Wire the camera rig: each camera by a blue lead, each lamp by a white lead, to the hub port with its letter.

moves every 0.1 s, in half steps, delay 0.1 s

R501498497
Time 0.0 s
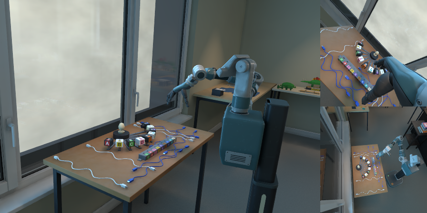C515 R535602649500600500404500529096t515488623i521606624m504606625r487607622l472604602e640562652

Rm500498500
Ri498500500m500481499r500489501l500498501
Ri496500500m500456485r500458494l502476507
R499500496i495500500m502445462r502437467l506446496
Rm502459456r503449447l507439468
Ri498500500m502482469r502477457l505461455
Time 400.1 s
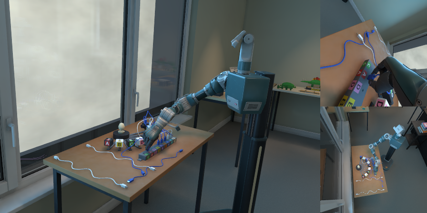C515 R496665630470594516450499413003t515535623i515560626m506545562r490543556l478542551e551622721

hold
R504514505
R504510505
R502510506
R501510508
R501512508
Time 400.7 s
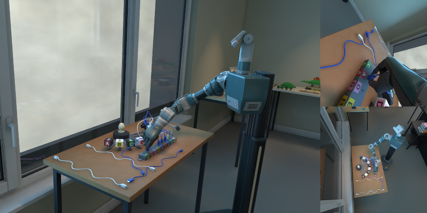C515 R496665630470594517450499413003t515535623i516560626m506545562r490543556l478542551e550621721

R503514507
R503518507
R503520507
R504522509
R504524509
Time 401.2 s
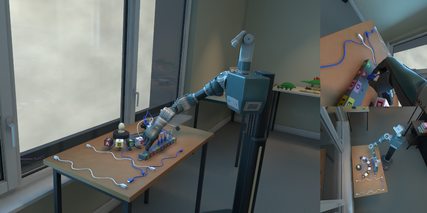C515 R496665630470594516450499413003t516535623i516560626m506545562r490543556l478542551e551621721

R502526510
hold
R504526511
hold
R506526511
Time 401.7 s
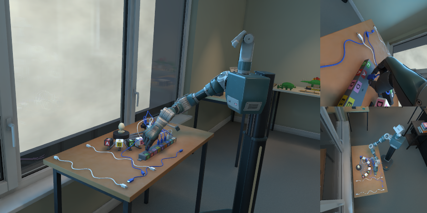C515 R496665631469594516450498413003t515535623i515560626m506545562r490543556l478542551e551622721

R508526510
R507526508
R505526507
R503526507
R501526508
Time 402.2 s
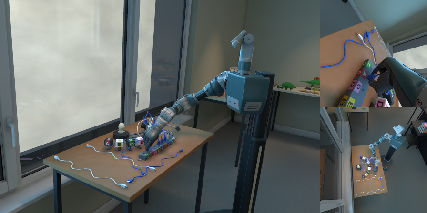C515 R496665630469594516450498413002t515535623i515560626m506545562r490543556l478542551e551622721

hold
R502526510
R504526511
R506526511
hold
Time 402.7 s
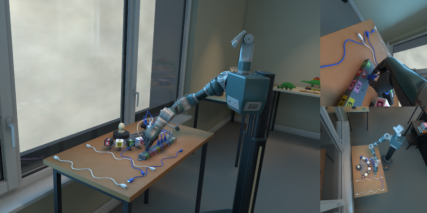C515 R495665631469594516450498413002t515535623i515560626m506545562r490543556l478542551e551622721

hold
hold
hold
R503510503t504531486
R502502499t503525490i506470486m500500502r500500502l500500501
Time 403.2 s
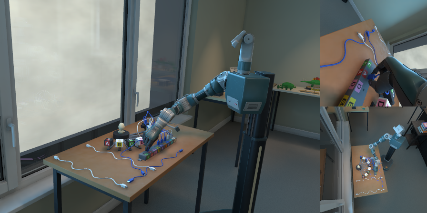C515 R496666631470594516450498413002t515535623i515560626m506545562r490543556l478542551e551622721

R502500499t501508497i502489495m500500504r501497503l501498503
R502500499t500494500i500506499m500498507r500498506l501498507
Rt499490501i499509500m500499511r500498508l501499504
R504494499t499489501i499509500m500499510l500499502
R507472497t499494501m500501508r500500504l500500502
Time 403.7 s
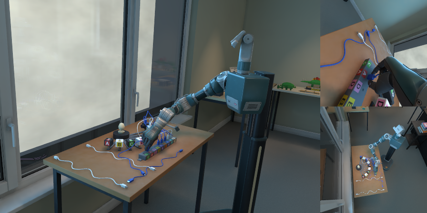C515 R495666631471594517450500414009t515530623i516564625m506543569r490540562l479540556e551622720

R510446492500502500500i500501500m500501505e484478502
R511416489497504497500t500501500m500501502
R510396486495506491500m500500499l501500502
R501386474489510481500m500500498
R490392461481516473500
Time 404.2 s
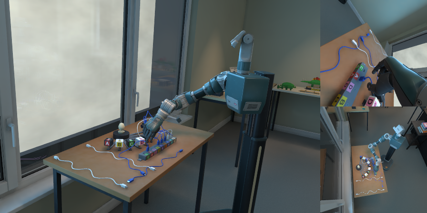C515 R497650629474595516448500415017t515524624i515569625m507544576r490540566l478540558e546616720

R477428451477520466500
R472470442472522466500
R472498438470524464500
R475506434468524467500
R481506432467524468500
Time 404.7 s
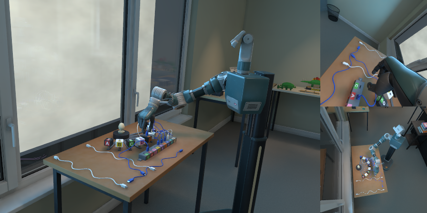C515 R493635615504600497433500425017t515525624i515569625m507544575r490540566l479539560e541612706

R483506432465524470500
R483512436464524471500
R481524443462524474500
R483550449461524476500
R488578456462524478500
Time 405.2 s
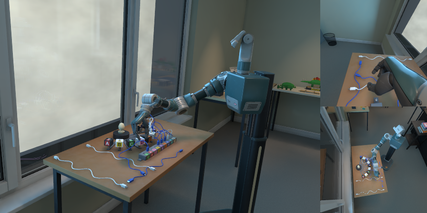C515 R488637597528589463419500441017t515525624i515569625m507544575r490540566l479539560e543617693

R495596463468520482500
R501600474476514488500
R506584483487508494500
R508562488495504498500
R508532493498502501500
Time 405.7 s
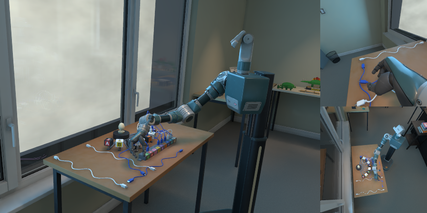C515 R486659588533571438411501454017t515525624i515569625m507544575r490540566l479539560e553628685

hold
R502500499
hold
hold
R496478512e490492514
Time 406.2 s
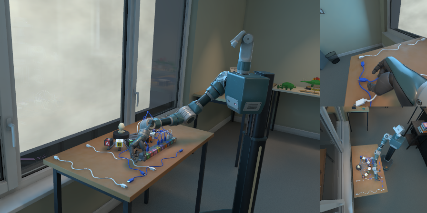C515 R486663587532571437411500455017t515525624i515569625m507544575r490540566l479539560e554629684

R492458520e486488525
R504438505501498502500
R523426476500494500500
R532404467500492500500
R532388471500492500500
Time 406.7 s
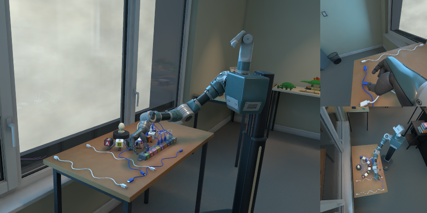C515 R488649586534571438412500453017t515525624i515569625m507544575r490540566l479539560e551626688

R525394482500494500500
R517418489500494500500
R511454494
hold
hold
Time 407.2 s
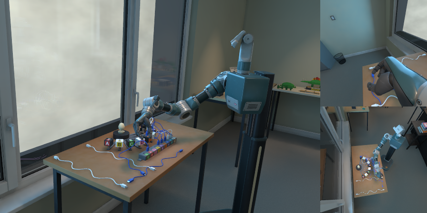C515 R493629583536571439414500449017t515525624i515569625m507544575r490540566l479539560e547621686

hold
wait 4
B502503501
B511510502
B522519505
B534528507
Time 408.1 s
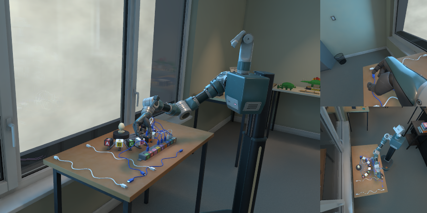C515 R492629580536571439414499448017t515525624i515569625m507544575r490540566l479539560e546621684

B541535510
B544538510
B541537509
B536531508
B527523506
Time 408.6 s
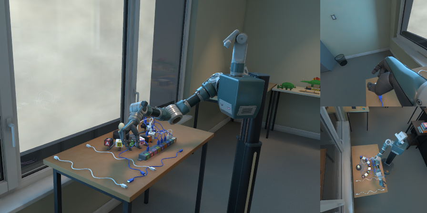C515 R478630551539571441416500445017t515525624i515569625m507544575r490540566l479539560e530621659

B516514504
hold
hold
hold
hold
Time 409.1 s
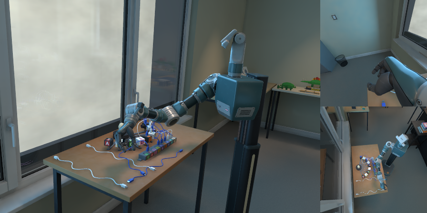C515 R476629544539571441417500444017t515525624i515569625m507544575r490540566l479539560e525621649

hold
hold
hold
hold
hold
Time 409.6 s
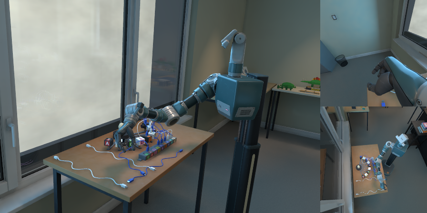C515 R475629543539571441417500444017t515525624i515569625m507544575r490540566l479539560e525621649

hold
R506514517500498500500
R510532537500496500500
R514550559500496500500
R517560573500494500500
R519572585500494500500
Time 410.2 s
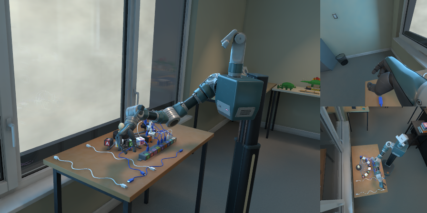C515 R477635551540571442418500443017t515525624i515569625m507544575r490540566l479539560e527625655

R518574594500494500500
R516558605500492500500
R513538608500492500500
R512540589500492500500
R512554562
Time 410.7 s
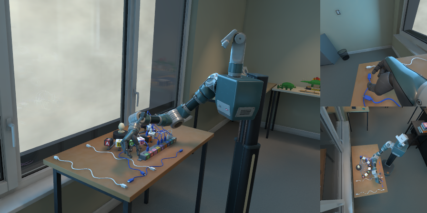C515 R480651577543571444421499438017t515525624i515569625m507544575r490540566l479539560e536633677

R514558525502496499500
R513548500
R509528490
R505510496500500500500
hold
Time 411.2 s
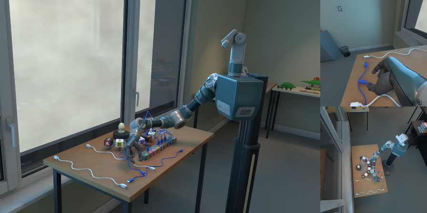C515 R483663584545571446423500436017t515525624i515569625m507544575r490540566l479539560e540636681

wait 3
R501498497
hold
R502498499
R502498499
hold
hold
R517510483498500501500
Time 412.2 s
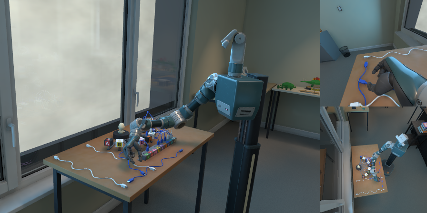C515 R482663584545571446423500436017t515525624i515569625m507544575r490540566l479539560e540636681

R531522469497500503500
R537530463498502505500
R533532468498502505500
R524530478497502503500
R513528489497502503500
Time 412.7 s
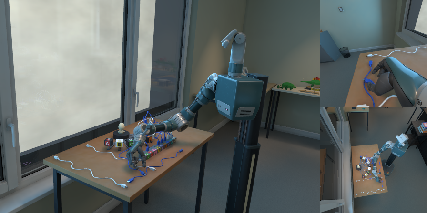C515 R489669578543571444423497437017t515525624i515569625m507544575r490540566l479539560e545640678

R505520496
R504518499
R502514499
R504512499
hold
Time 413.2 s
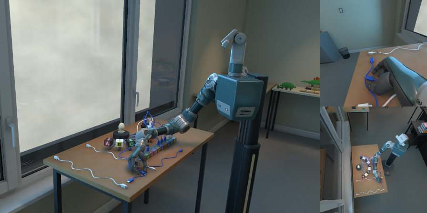C515 R490674576541570442422494437016t517525624i515569625m507544575r490540566l479539560e547642677

R505510496
Rt496500500
Rt495500500l500499500
Rt496501500i500497500
R504508499t496504500i500495500
R506506498t497504500i500495500
Ri500494500
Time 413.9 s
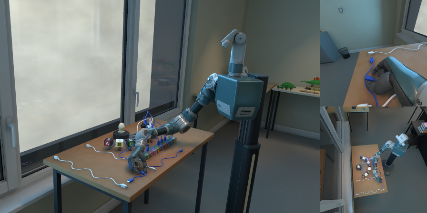C515 R489674576541570442422495437014t518526625i515566626m507544575r490540566l479539560e547642677

Rt497505500i500494500
R504508500i501494500
Rt497505500i501493500
Rt497505500i501493500
Rt496506500i500493500
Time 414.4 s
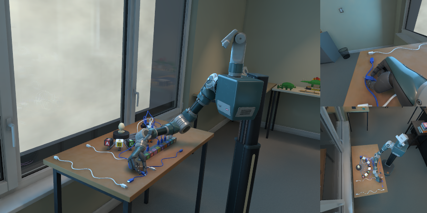C515 R490674576541570442422494437005t519531625i516558626m507544575r490540566l479539560e547642677

Rt496506500i500492499
Rt497508498i501491497m500500499l500501500
Rt498519494i503480493m500500497r500500497l500501498
Rt499528489i505473488l501500497
Rt499530488i505472487m500500497r500500497l501500497
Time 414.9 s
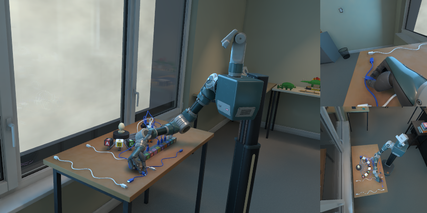C515 R489674576541570442422494438002t519532626i516553626m507544573r490540565l479539558e547642677

Rm500500497r500500497l501501497
Ri505473487m500500497r500500497l501501498
R504500499m500500497r500500497l500500498
R504478499m500500497r500500497l500500498
R500448500503500503500
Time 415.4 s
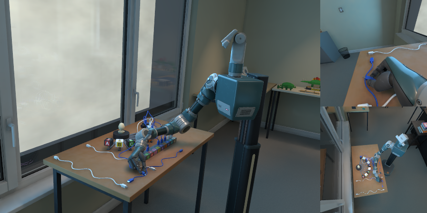C515 R490674576542571443422495437001t519533625i517554626m507544568r490540560l479540554e547642677

R491412505513500512500t499524491i504476490m500500497r500501497l500501498
R478396515527500520500i504477490m500500497l500501498
R456390525535500525500t500526490i505474489m500500497
R437398536541500530500t500528489i505472487m500501498r500501499l500501499
R425412545542500531500t500529489m500501498
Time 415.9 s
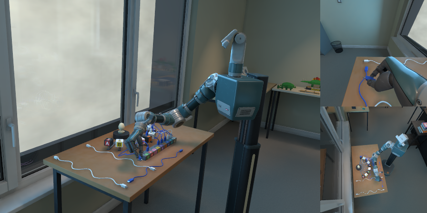C515 R482651581529586458423495436001t518533625i516554626m507544564r490541557l478541551e538634680

R421428551544500533500t500528489i505473488r499502499
R418446556544500533500t499521493i504480492
R418458561544500531500t498516495i502485495
R419474564544500531500
R422484570544502533500
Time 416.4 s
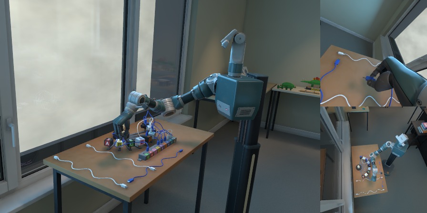C515 R459637597502600495424498435002t518532625i516554626m507545562r490543556l478542551e522616680

R425494575544502533500t499518494i503483494
R431498577544502531500t499519494i503482493
R439500583544504531500t500517495i503484495
R453506586545504530500t500518494i503483494e498480529
R471518594545506530500t500519494i503482493
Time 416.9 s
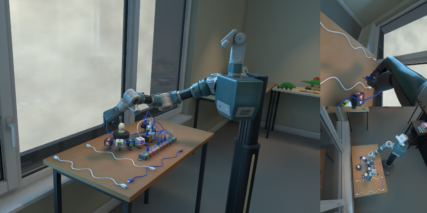C515 R439636619474590534422502438002t517532625i517554626m507545562r490543556l478542551e518608683

R489530596543508529500t500517495i502485495
R509546582534508523500
R520550559525506514500
R518546530514504508500
R509532507506502504500
